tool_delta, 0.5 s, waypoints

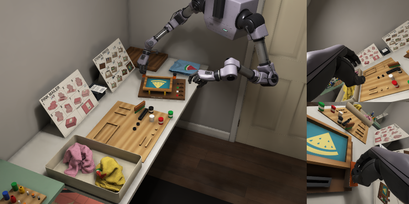R -60 1352 2282, 1 100 0, -49 1 -87, 22, tips 14 28 124, 22 65 125, 5 65 125, -12 41 58, -27 39 53. L 253 1038 1618, -52 84 12, 82 54 -20, 40, tips 15 -19 124, 23 -74 126, 5 -74 125, -11 -40 66, -27 -38 59. Base. Camera 1450, 1 59 81, 100 -1 0

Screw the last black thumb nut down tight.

R501501500499500573485t502514496i500494499m500493498r500501498l500502498 L500500500500500500499t500499500i500501500m500500500r500500500l500500500 B500500500
